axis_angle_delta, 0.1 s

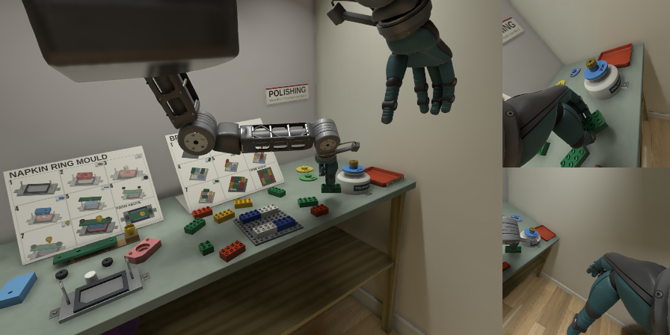R 389 -113 354, 0 0 -100, 100 0 0, 96, tips 15 -12 123, 21 106 124, 4 106 125, -13 107 122. L 551 222 67, 0 -1 -100, -71 -71 1, 27, tips 16 -27 124, 23 -69 125, 6 -68 125, -10 -41 58. Base. Camera -63 -375 430, 45 84 -32, 86 -50 -9

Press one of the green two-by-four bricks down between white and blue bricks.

right position: 0.0 0.0 0.0; rotation: -0.67 -0.73 -0.14 0.1
left position: -4.1 0.4 0.5; rotation: -0.01 0.00 -1.00 9.7; gripper: 1.2; thumb: 0.1 -1.5 -0.5; index: -0.1 0.8 -0.2; middle: 0.0 0.7 -0.3; ring: 0.0 0.0 -0.1
base: 0.0 0.0 0.0
